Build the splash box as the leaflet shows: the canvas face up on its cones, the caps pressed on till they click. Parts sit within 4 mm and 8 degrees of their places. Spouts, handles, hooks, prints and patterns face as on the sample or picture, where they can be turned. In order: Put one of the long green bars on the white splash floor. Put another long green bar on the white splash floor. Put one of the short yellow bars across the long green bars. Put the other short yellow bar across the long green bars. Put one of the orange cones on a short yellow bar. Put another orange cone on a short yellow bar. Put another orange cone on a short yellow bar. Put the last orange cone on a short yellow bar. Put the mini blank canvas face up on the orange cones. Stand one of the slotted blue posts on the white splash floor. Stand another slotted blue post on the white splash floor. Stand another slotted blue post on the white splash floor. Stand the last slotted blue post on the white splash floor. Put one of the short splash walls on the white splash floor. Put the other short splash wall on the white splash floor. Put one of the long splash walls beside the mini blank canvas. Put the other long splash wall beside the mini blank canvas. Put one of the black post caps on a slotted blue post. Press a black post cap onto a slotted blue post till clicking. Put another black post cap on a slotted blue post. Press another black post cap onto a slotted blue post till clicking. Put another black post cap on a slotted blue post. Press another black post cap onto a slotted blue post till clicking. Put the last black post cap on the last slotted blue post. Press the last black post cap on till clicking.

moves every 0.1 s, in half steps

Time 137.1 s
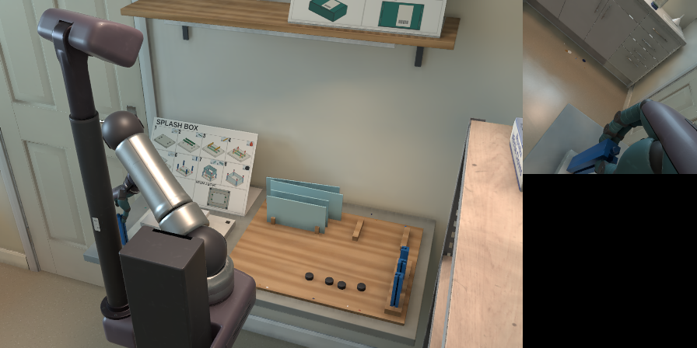C532 R386768617499600502406498533015t516532624i524563624m510563624r490543556l478542551e419654549

Rt505539479m495482492
R503524492
hold
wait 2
R503510497t504530486i498485495m500486494
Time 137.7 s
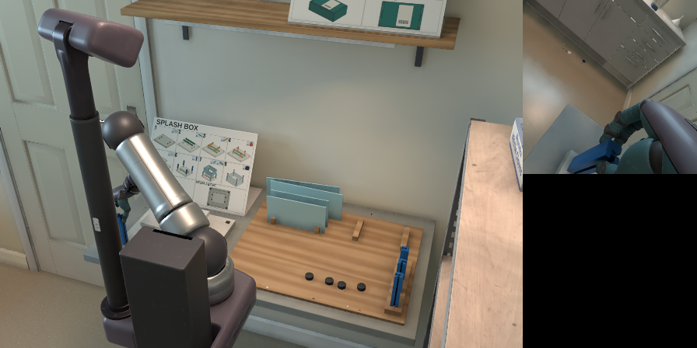C532 R386768616498600502406498533015t515533623i523563624m505563624r490543556l478542551e419654549

R501500498t501511497i499495499m500495499
R501498498t500499500i500501500m500501500
R503496499t500497500i500503500m500503500
R503482497t500496500i500505500m500505500
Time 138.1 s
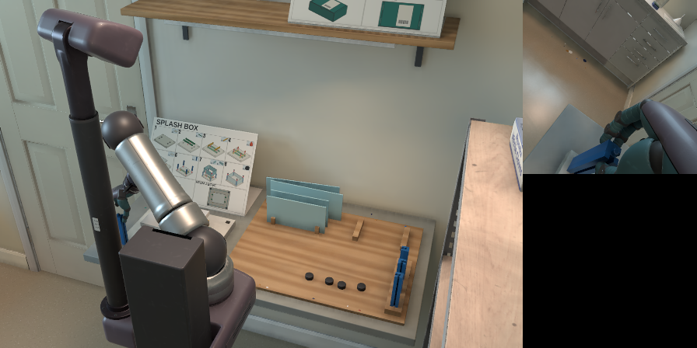C532 R386768616499600501406499533020t514530624i523565625m505565624r490543556l478542551e419654549

R503462497499502502500
R503436497499512502500t500497500i500502500m500502500
R508420495500522500500t500495500i500502500m501502500r500498504l501498502
R522406493500534500500i500502501m501503501r500499503l501497503
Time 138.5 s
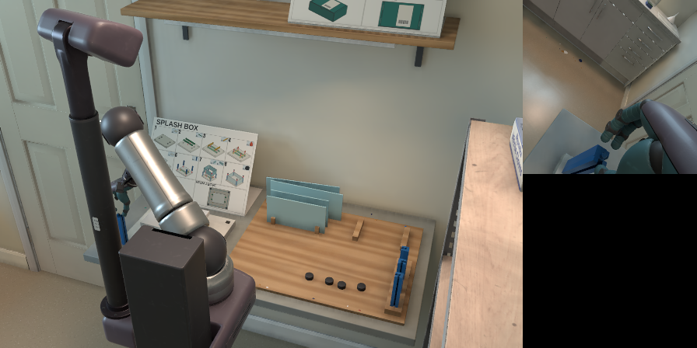C532 R386760616498600501407498538027t514526623i523568625m505568624r490543557l478541552e420648544

R540404489500540500500t501496501i500503501r500498507l500498505
R567422484500542500500m501502501r500500504l500499504
R590446480500542500500r500500504e530448447
R618474473498542499500r500500502l501500502e537456458
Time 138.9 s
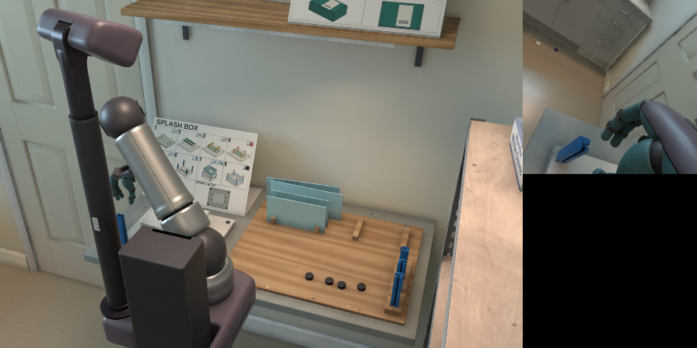C532 R393747615499600502417498556034t515522624i523571626m506571625r490541562l478539556e425637534

R641490470498544499500r500500502e541460468
R657500465498544499500r500500502l500500502e549462477
R663504466500544500500e549466484
R664506464500544500500r500499501e547472487
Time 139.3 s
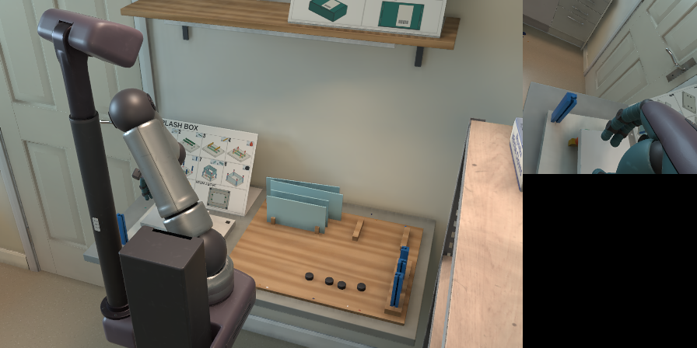C532 R420745610499600501436498577034t515522624i523571626m506571625r490541565l478539559e433631529

R664506464500542500500e545478493
R662504463498540499500r500499501e541482498
R664504464499538497500e538486505
R664504464499536497500e538492514
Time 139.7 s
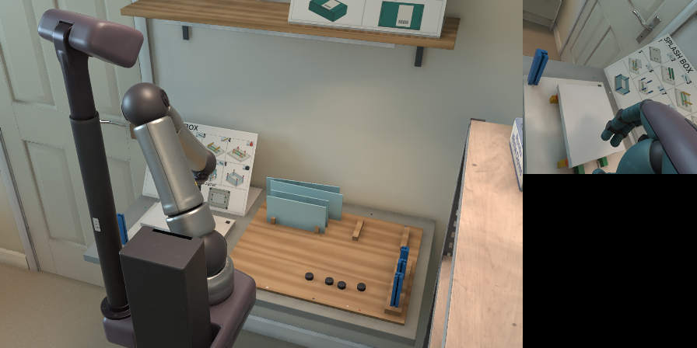C532 R447746604499600501457499590034t515522624i523571626m506571625r490540566l478539559e440627529

R665506462498536499500e537496522
R664504464500534500500e537502528
R664504464500534500500e538508537
R664504464500532500500e541512547
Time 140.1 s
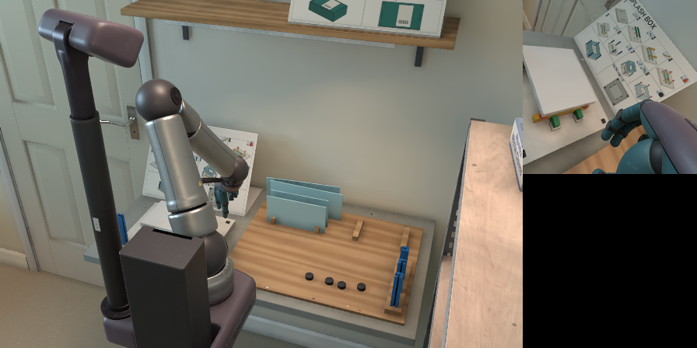C532 R475747598499600501476499597034t515522624i523571626m506571625r490540566l478539559e447627533

R664504464498530499500e545518552
R664504464498528499500e551522559
R664504464501528498500e559528562
R665504462501528498500e566532564
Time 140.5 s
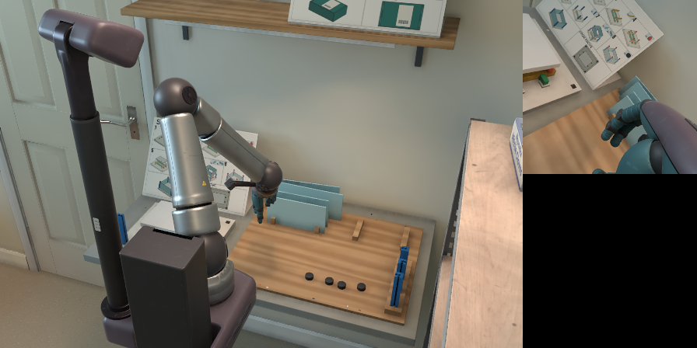C532 R502748593499600501493499600034t515522624i523571626m506571625r490540566l478539559e455631543

R665504462500526500500e575536563
R664504464500524500500e584540562
R664504464500524500500e590544556
R665504462500522500500e597548550
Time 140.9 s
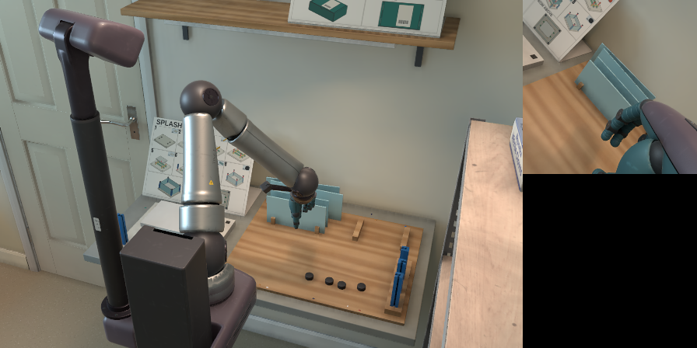C532 R530749587499600501507499600034t515522624i523571626m506571625r490540566l478539559e468637553

R665504462500522500500
R665504462500520500500
R664506464501520498500
R664506464501518498500
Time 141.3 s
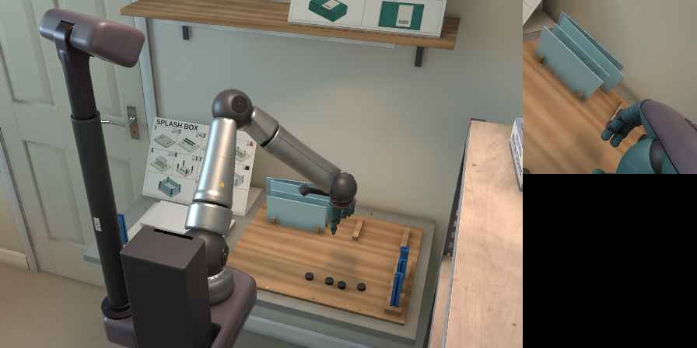C532 R558750581499600500520500598034t515522624i523571626m506571625r490540566l478539559e486646559

R662504465501518498500
R662504463500516500500
R660504464500516500500
R648506466500514500500
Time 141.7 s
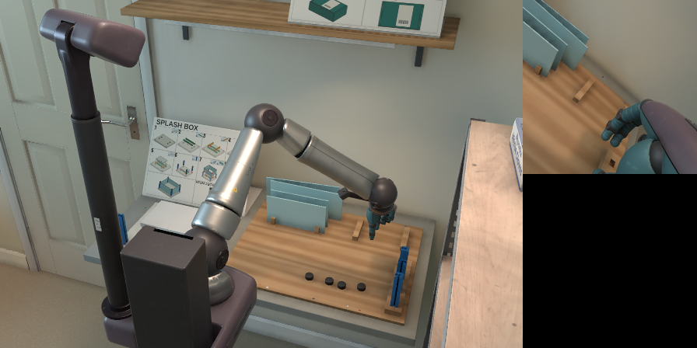C532 R585751575499600500529500596034t515522624i523571626m506571625r490540566l478539559e506656559

R630510470501512498500
R597516478501508498500
R566520483
R535516491
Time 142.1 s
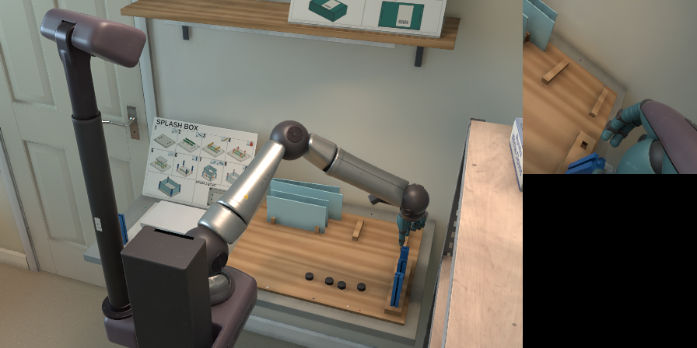C532 R604753571499600500534500594034t515522624i523571626m506571625r490540566l478539559e519665555

hold
hold
hold
hold
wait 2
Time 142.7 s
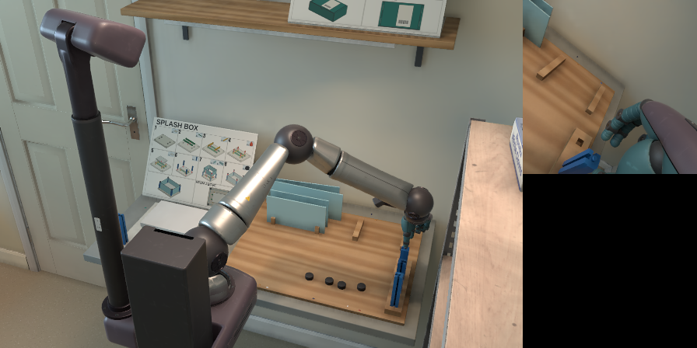C532 R606754571500600500534500594034t515522624i523571626m506571625r490540566l478539559e521667555

R496496501
R494496500
hold
R496498499
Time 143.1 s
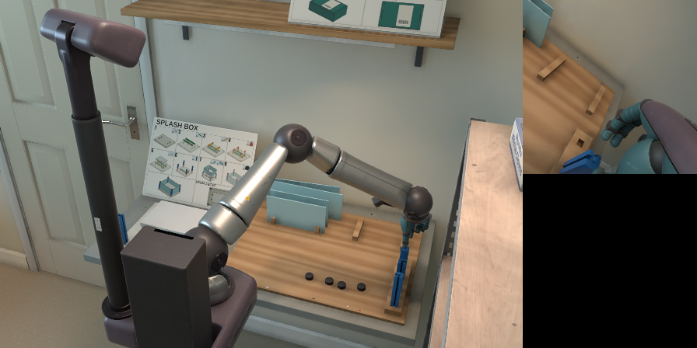C532 R606754571500600500534500594034t515522624i523571626m506571625r490540566l478539559e521666555

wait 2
R498512499e502514507
R498528499
R498544499
R499552497499500497500
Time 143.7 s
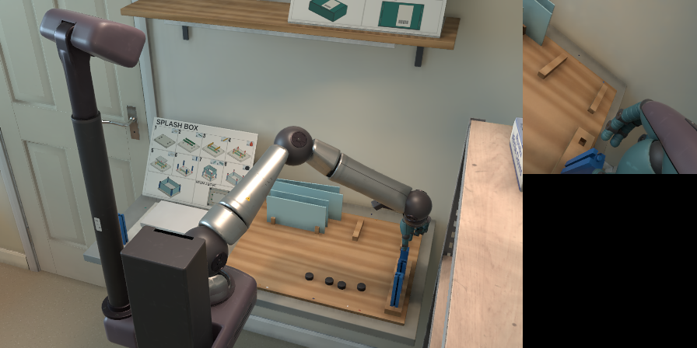C532 R606758571500600500534500594034t515522624i523571626m506571625r490540566l478539559e521669556

R499550497
R497544497
R497530497
hold
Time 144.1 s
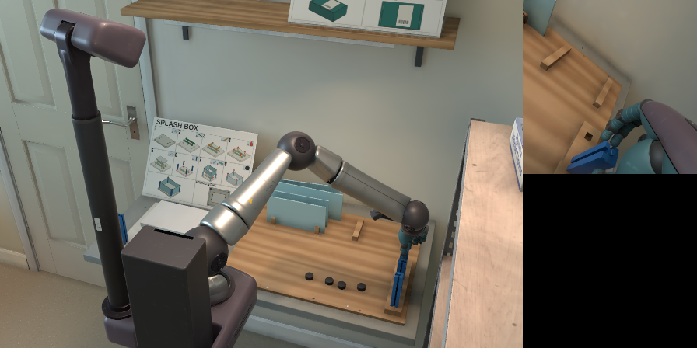C532 R606766571501600500534500594034t515522624i523571626m506571625r490540566l478539559e523673557

hold
Rt500506500i500493500m500494500
R498498499t500504500i500497500m500498500
Rt501512497i500494498m500494498r500500498l501500499
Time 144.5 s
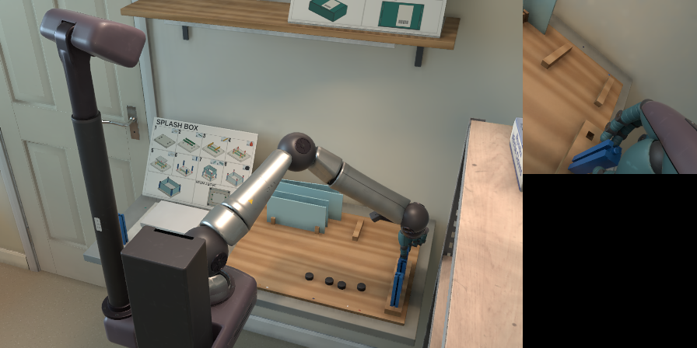C532 R606767571501600500534500594027t515526625i523567626m506568626r490540566l478539559e523673557

Rt500505500i500494500m500494500r499500500l501500501
Ri500496500m500495500
Rt500499500i500501500m500501500r500500501l500500501
Rt501512496i499498498m500498498r500500498l500501498
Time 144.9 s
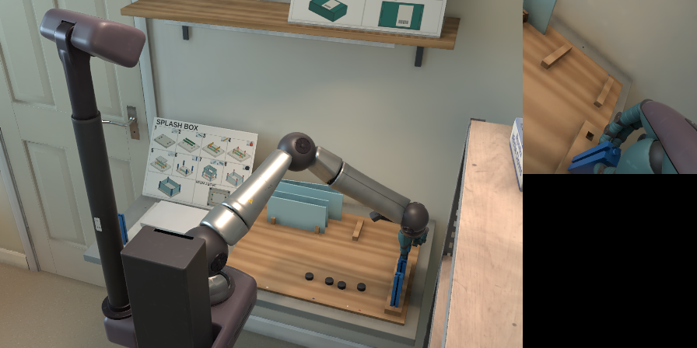C532 R606766571501600500534500594021t515529624i523564625m506564625r490540566l479539560e523673557

Rt502522492i499492497m499492496r500500497l500500497
Rt502524491i499488496m499489495r500500497l501500497
Rm499488495r500500497l501501497
Rt502523491i498486496m500487495r500500497
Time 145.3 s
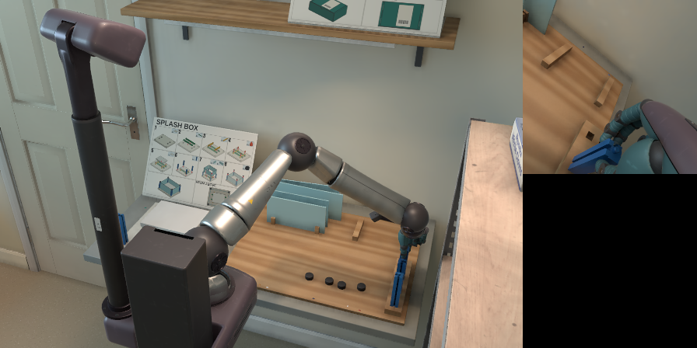C532 R606767571501600500534500594017t516533623i524565625m506565624r490540563l479539557e523673557

Rr500500497l500500498
Rr500500497l500500498
hold
Rr500501497l500501498
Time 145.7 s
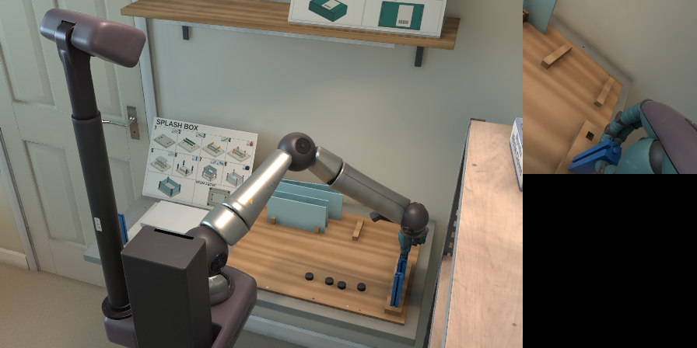C532 R606767571501600500534500594017t516532623i523564625m507564624r490540559l479540554e523673557

R498488499
R498470499
R491458501r500501499l500501499
R478454507
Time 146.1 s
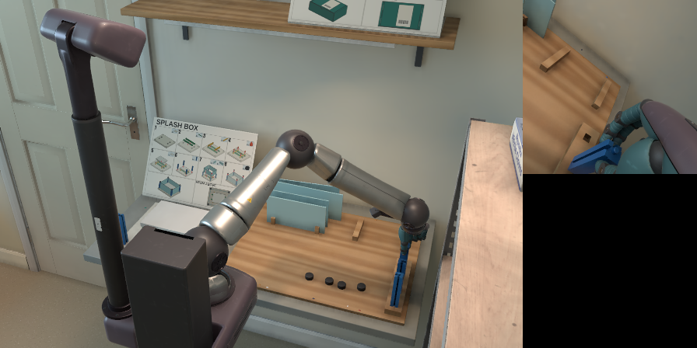C532 R605762571501600500534500594017t516532623i523564625m507564624r490541557l478541552e522671556

R452462521500494500500
R421472537498486499500r500501499
R390482552494476498500
R365490562492466497500
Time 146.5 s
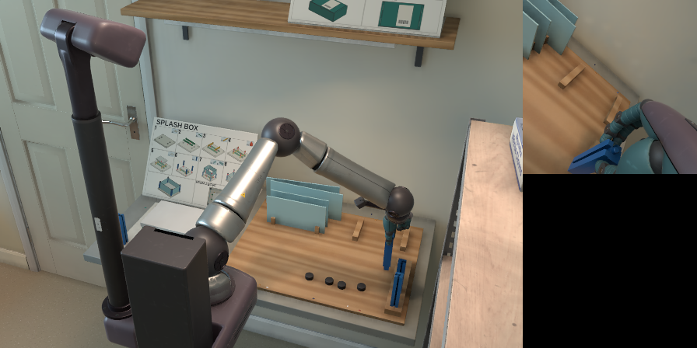C532 R592758578502600498526501597017t516532623i523564625m507564624r490542556l478542551e513664560

R350494569491460495500
R344496571491454495500
R342498572492450493500e391466526
R343500571492448493500
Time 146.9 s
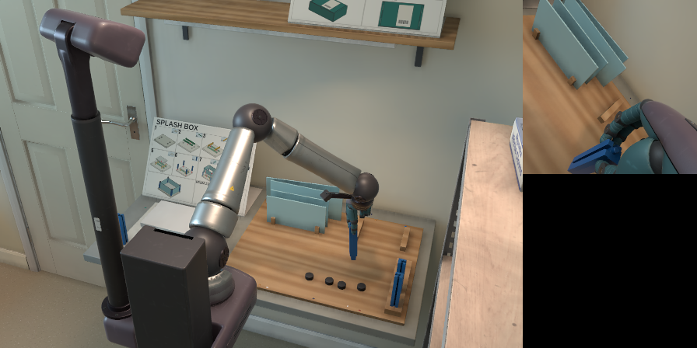C532 R567757590507600495500505600017t516532623i523564625m507564624r490542556l478542551e496657565

R343502571493446491500
R343502571493444491500
R343502571493442489500
R343500571494442487500
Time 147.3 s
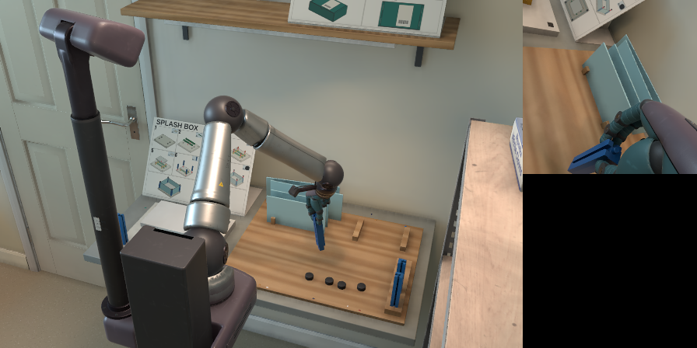C532 R541758602515599494468511594017t516532623i523564625m507564624r490542556l478542551e478652566

R343500571496442488500
R343500571496442488500
R343502569496442488500e406496489
R343502569498444487500e409500488
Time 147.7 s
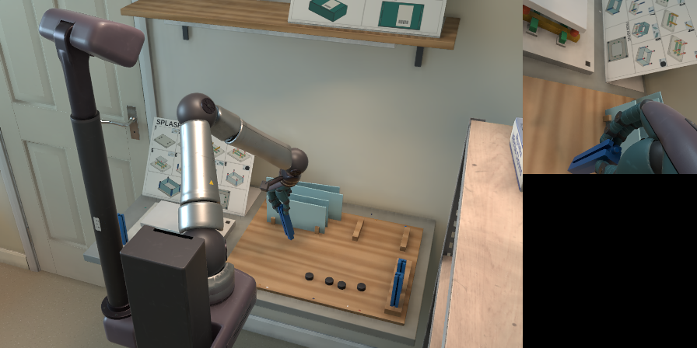C532 R514758615524597498440517578017t516532623i523564625m507564624r490542556l478542551e462650565

R344502567500446487500e413504488
R344500567502448490500
R346502568503450491500
R346504568503452491500
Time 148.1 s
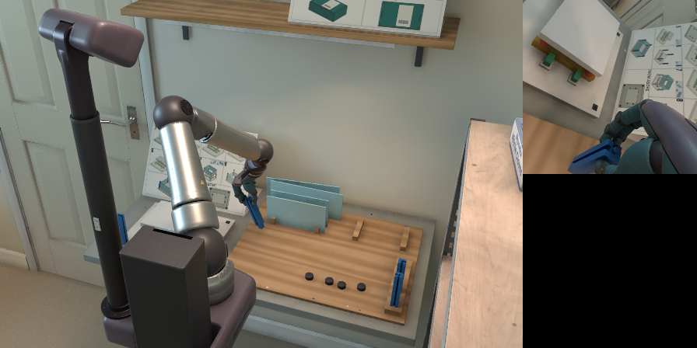C532 R488759627530595507420521557017t516532623i523564625m507564624r490542556l478542551e448650562

R353506566503458491500
R364508559503464492500
R387510548504474495500
R417514536503484497500
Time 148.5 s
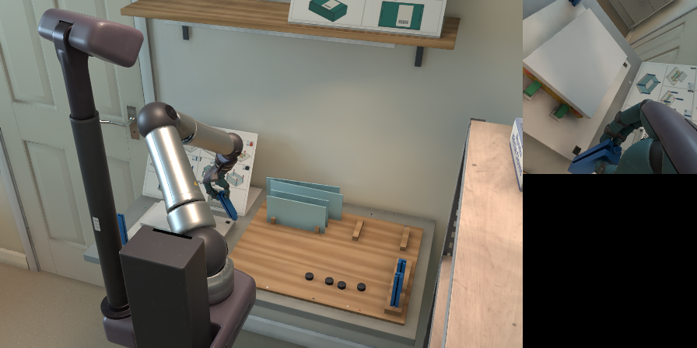C532 R466760638532594514412524540017t516532623i523564625m507564624r490542556l478542551e438654561

R448512521503492499500
R473508511
hold
hold
